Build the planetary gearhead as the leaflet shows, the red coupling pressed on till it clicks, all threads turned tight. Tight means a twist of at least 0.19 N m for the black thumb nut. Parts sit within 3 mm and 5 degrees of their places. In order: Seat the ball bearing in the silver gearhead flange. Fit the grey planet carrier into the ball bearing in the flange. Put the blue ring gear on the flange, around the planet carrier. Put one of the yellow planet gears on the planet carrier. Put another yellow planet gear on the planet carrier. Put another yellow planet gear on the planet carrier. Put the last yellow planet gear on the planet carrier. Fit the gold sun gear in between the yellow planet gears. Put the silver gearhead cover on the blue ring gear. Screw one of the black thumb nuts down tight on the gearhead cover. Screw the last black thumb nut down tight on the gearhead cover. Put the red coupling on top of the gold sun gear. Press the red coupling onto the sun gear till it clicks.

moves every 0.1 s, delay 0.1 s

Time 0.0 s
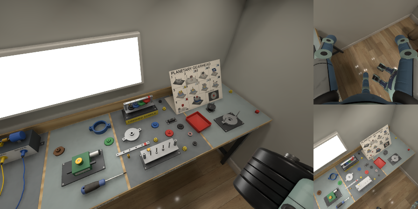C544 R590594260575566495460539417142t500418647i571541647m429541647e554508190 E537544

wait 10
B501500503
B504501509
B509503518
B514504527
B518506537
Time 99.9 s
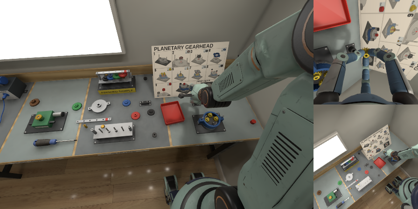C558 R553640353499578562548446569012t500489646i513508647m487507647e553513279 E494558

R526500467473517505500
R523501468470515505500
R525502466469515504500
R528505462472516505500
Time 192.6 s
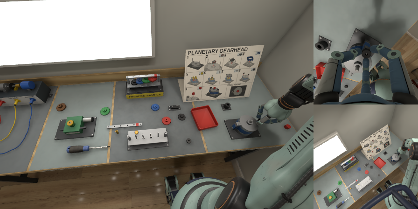C558 R631652322500600500509500400025t500480646i523507646m484510645e588523285 E494558

R498478502501499498500t500496500i501502500m496502500
R492474511505496491500t500495500i500504500m495502501
R485476519510493482500i500504500m495502501
R483480522517492479500t500498501i499503500
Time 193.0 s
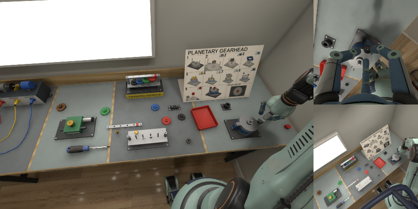C558 R629644324506600503511502401030t500477646i523509646m482511646e582518281 E494558

R483484522522492480500i500502500
R485486521525494482500m499501500
R484487522526495486500i500501500
R484487522520495490500
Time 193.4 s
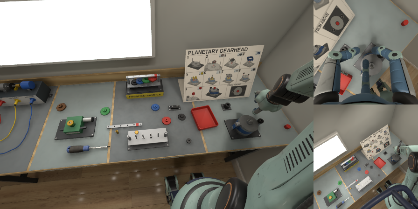C558 R624636334533588535526527407034t500475647i522512647m479512646e569511273 E494558

R486488520513494493500
R493493512
hold
Rt500499500
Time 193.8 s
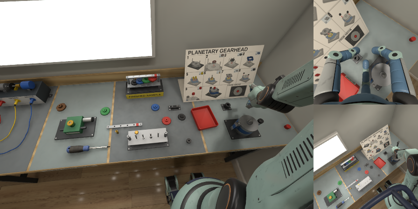C558 R618631342539574554536542417034t500475647i522513647m478513646e566510272 E494558

hold
hold
B496499500
B484497500
